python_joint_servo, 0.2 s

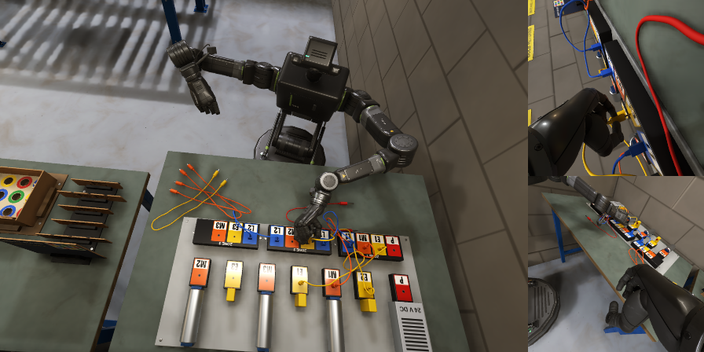R joints 133 78 -71 102 127 -95 -1, 422 -321 985, -19 18 -97, 71 71 0, 12, tips 17 28 106, 17 66 108, 7 44 74, -10 40 66, -21 39 59. L joints 129 34 -111 90 34 -47 9, 778 178 886, 75 53 -40, -57 82 1, 0, tips 17 -36 106, 19 -57 108, 6 -45 63, -10 -43 56, -22 -41 51. Torso joints 84. Base. Camera 1040 27 1742, -47 -9 -88, -32 94 8
right.servo_j([2.325, 1.359, -1.244, 1.774, 2.215, -1.652, -0.025])
right.gripper.move(0.012)
right.move_thumb(0.017, 0.028, 0.106)
right.move_index(0.017, 0.066, 0.108)
right.move_middle(0.007, 0.044, 0.074)
right.move_ring(-0.010, 0.040, 0.066)
right.move_little(-0.021, 0.039, 0.059)
left.servo_j([2.254, 0.588, -1.929, 1.565, 0.592, -0.815, 0.155])
left.gripper.move(0.000)
left.move_thumb(0.017, -0.036, 0.106)
left.move_index(0.019, -0.057, 0.108)
left.move_middle(0.006, -0.045, 0.063)
left.move_ring(-0.010, -0.043, 0.056)
left.move_little(-0.022, -0.041, 0.051)
torso.move(0.084)
base.move(0.000, 0.000, 0.000)

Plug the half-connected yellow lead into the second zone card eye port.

right.servo_j([2.322, 1.359, -1.245, 1.775, 2.214, -1.650, -0.026])
right.move_thumb(0.017, 0.027, 0.107)
right.move_middle(0.006, 0.044, 0.074)
right.move_ring(-0.010, 0.040, 0.065)
left.servo_j([2.261, 0.585, -1.949, 1.564, 0.587, -0.804, 0.178])
left.move_thumb(0.020, -0.057, 0.091)
left.move_index(0.023, -0.035, 0.092)
left.move_middle(0.007, -0.044, 0.063)
left.move_ring(-0.010, -0.042, 0.056)
left.move_little(-0.021, -0.041, 0.052)
